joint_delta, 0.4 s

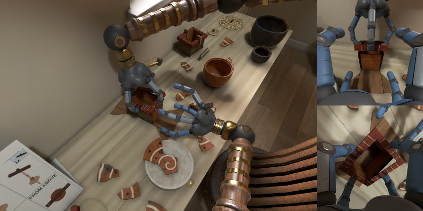R joints 20 70 -86 64 84 -94 -34, 740 -72 115, -28 7 -96, 22 98 1, 110, tips 0 -63 179, 78 3 178, -1 67 179, -79 3 178. L joints 34 52 -132 111 -49 -88 -119, 616 -41 125, 98 -19 -7, -9 -70 71, 170, tips 0 95 179, 95 0 179, 0 -95 179, -95 0 179. Torso joints 411. Base. Camera 546 334 720, 17 -53 -83, -96 -29 -2

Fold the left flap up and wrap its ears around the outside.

R497500500495501499497485t500516497i455508491m500453485r546510491 L547510472579532505521500t500500500i500500500m500500500r500500500 B500500500
